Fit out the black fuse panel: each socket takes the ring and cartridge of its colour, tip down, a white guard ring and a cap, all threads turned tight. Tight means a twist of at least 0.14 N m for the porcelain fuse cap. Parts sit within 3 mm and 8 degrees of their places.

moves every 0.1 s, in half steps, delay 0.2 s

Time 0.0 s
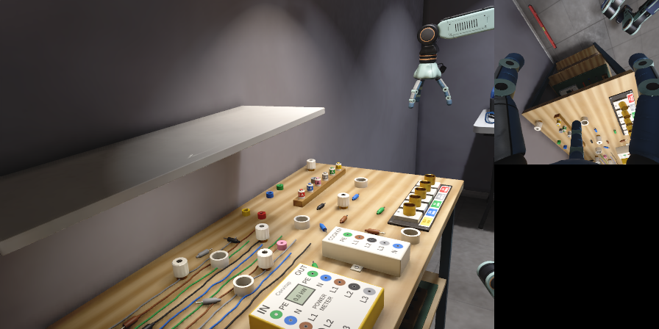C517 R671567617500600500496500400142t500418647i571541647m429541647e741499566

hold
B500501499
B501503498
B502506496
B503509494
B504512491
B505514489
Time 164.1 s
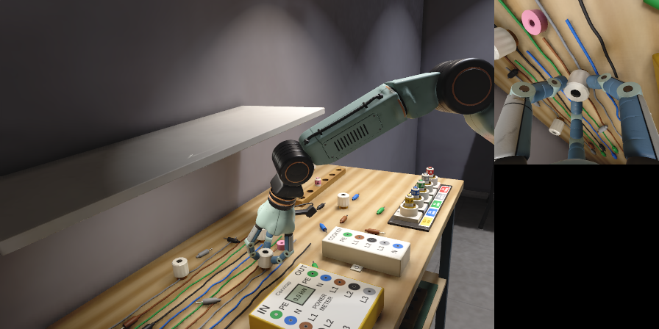C517 R500617447474594521485518403031t500478646i520512646m479512646e598526431

R530454513499496496500t500512495i483491492m516490493
R558452524497492491500
R582464537496486487500
R594474542496486487500t500514494i482490491m518489491
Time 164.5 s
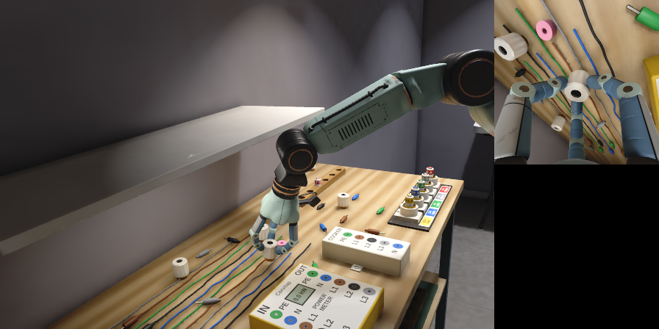C517 R507610449476595519489517402031t500478646i520512646m479512646e604520433

R596480543496486487500t500515493i480488489m520488489
R597482542496488487500t500517492i478487488m522487488
R596482543494488489500t500518492i477486487m523486487
R600480545494490491500
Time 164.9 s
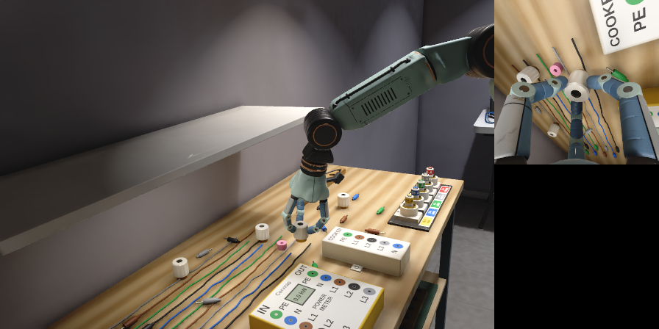C517 R528605458482597514501515401030t500478646i520512646m479512646e618509436

R600480545493492493500
R597480542494492494500
R596480543496494496500
R597480545497496497500
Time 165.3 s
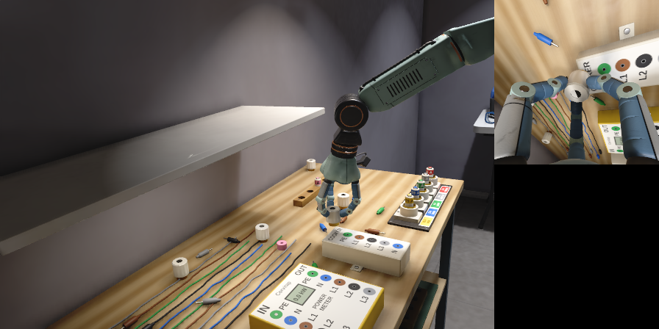C517 R550601468486599508509510401030t500478646i520512646m479512646e634501437

R599482543497498497500
R597482542
R596480543499500501500
R599480543500502503500
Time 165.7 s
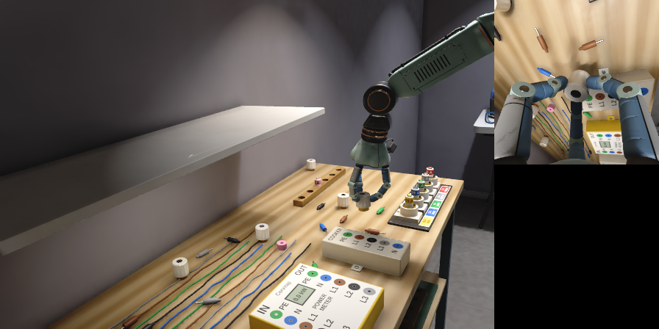C517 R571596477486599506511507401030t500478646i520512646m479512646e648496434

R597482542501504501500
R596486543504506501500
R592492542506508503500
R570508532504508501500
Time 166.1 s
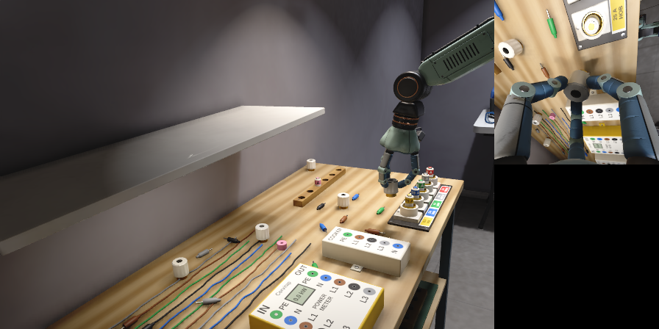C517 R593593486483598507508508401030t500478646i520512646m479512646e659494426

R547522519503506500500
R520520509t500516493i481488489m521489489
R506508503t500512495i484490492m517491492
hold
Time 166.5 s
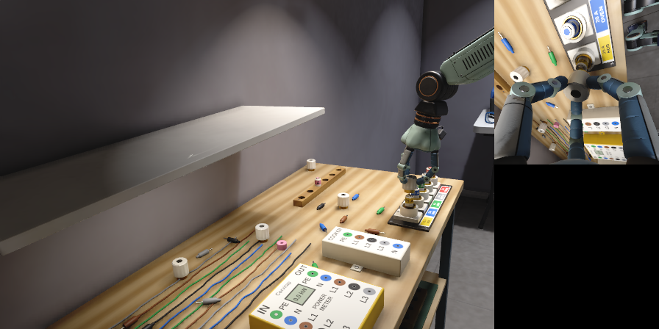C517 R604595491482598509504510401030t500478646i520512646m479512646e661493422

hold
hold
R500504503
R501508504
R501510504
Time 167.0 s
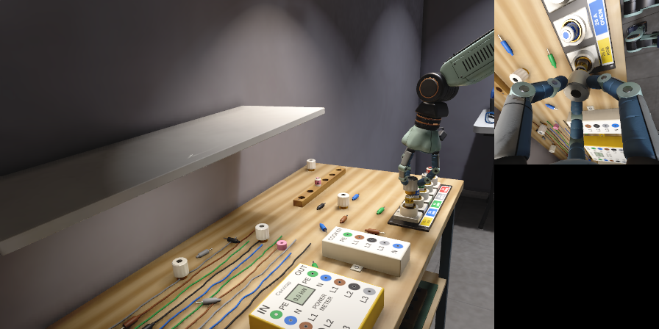C517 R604596491483598510504511401031t500478646i520512646m479512646e660493423

R500512503
R500512500
R499510499
R500510500
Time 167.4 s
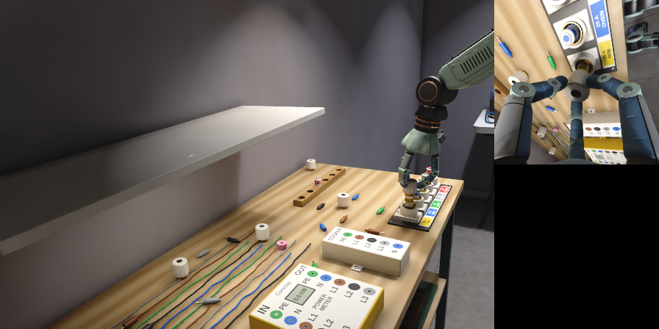C517 R604598491483598510504510401031t500478646i520512646m479512646e659493424

R500512500
R500512500
R500510500
R500510500
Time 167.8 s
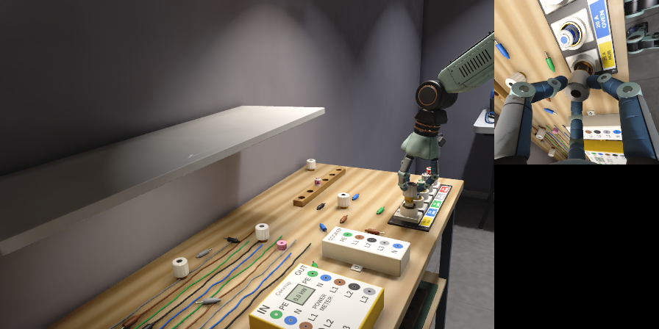C517 R604601491483598510504510401031t500478646i520512646m479512646e659494425

R500512500
R500512500
R500512500
R500510500
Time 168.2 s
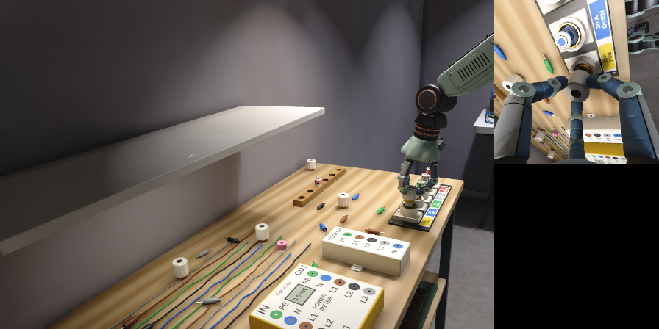C517 R604603491483598510504510401031t500478646i520512646m479512646e658494426

R500510500
R501508499
R500504500
Rt500514494i480489489m518488491
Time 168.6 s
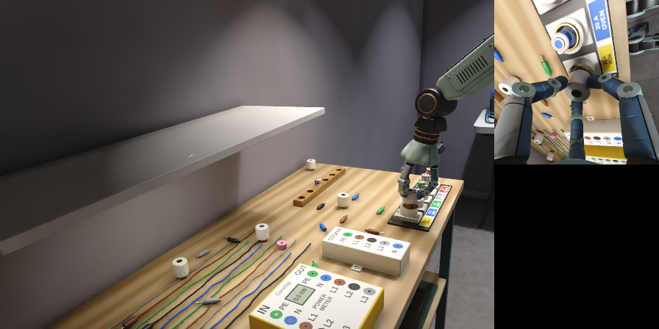C517 R604605491483598510504511401030t500478646i521512646m480513646e657494427

Rt500516493i478488487m520487489
Rt500517492i476487486m521486488
R499502501500498500500t500508497i488494495m511493496
R499500501503494500500t500499500i501500500m500500501
R499498501t500497500i502501500m498501500
R499500501500502500500t500496500i504502500m497502500
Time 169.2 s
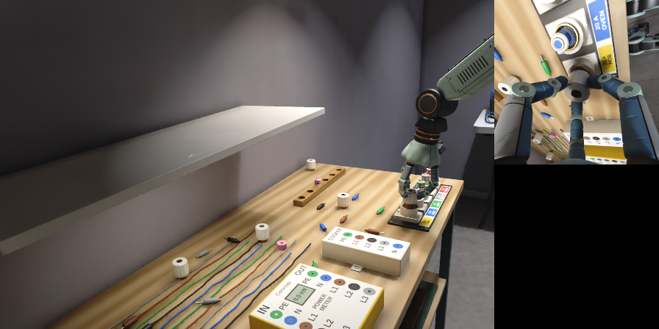C517 R604605491482598510506511401032t500478646i521513646m479513646e657494427

R497498503496494493500t500494500i504502500m495503500
R496496501494474483500i504502500
R497498500493460476500t500496500i502501500m498501500
R497496500492456474500i501500500
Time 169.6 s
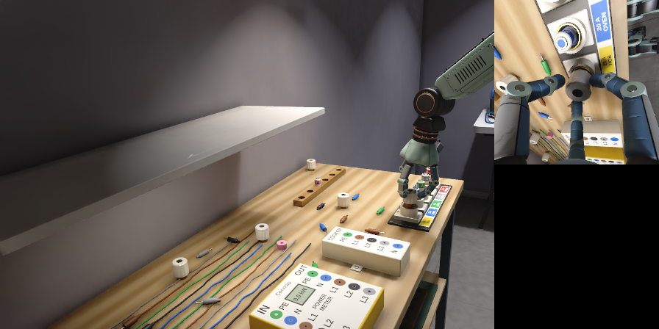C517 R604605491486599508511509401041t500472646i525515646m475515646e657494428

R497498500493468482500
R500500500496486493500
hold
hold
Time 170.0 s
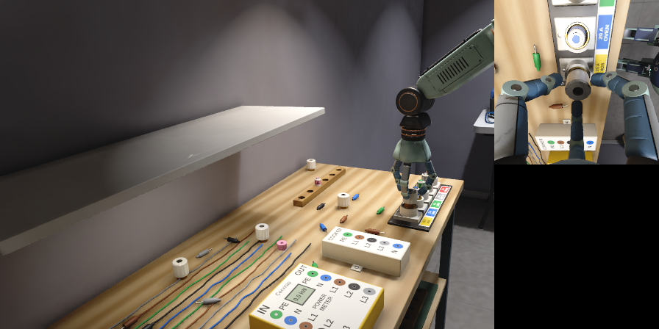C517 R604604491500600500538500407045t500470646i526515646m474516646e652496434

Ri499500500m500499500
R500500500500504500500t500504500i496498500m503497500
R501500499500508500500
R501500499500508500500i496497500m504498500
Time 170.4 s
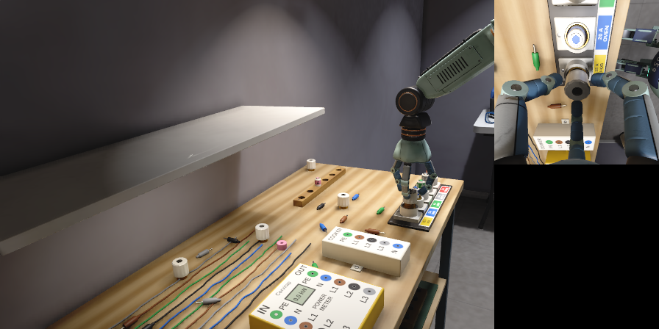C517 R604604491499600500537500407043t500470646i525515646m474515646e652496434

R501500499500508500500t500504500i496497500m504498500
R500500500500508500500i496497500m504498500
R500500500500514500500t500504500i496498500m500501500
R500500500500550500500t500503499i495498498m504497498
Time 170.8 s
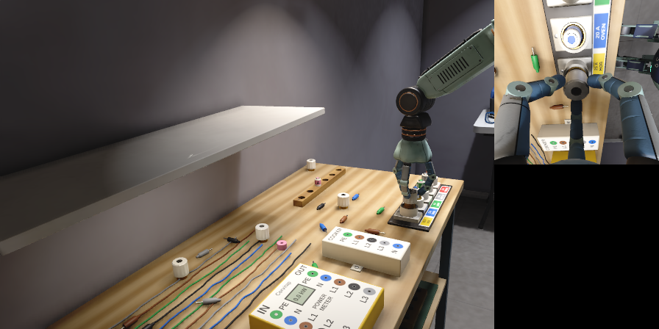C517 R604604491499600500531500405034t500475646i521512647m478513647e652495434

R500500500500588500500t500510496i486493493m514491493
R500500500499606501500t500513494i482491490m518488491
R500500500499610501500t500514494i481490490m519488490
R500498500500612500500t500515493i479489489m520487489
